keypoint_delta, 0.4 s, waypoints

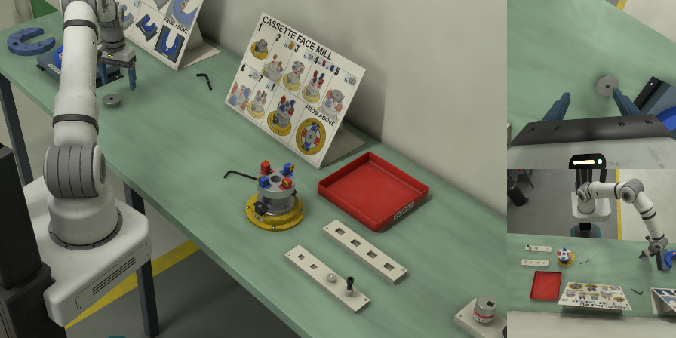R -395 1164 1820, 1 100 0, -94 0 33, 82. Camera 1255, 0 64 77, 100 -1 0

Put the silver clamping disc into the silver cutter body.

R466520533501501507499500499
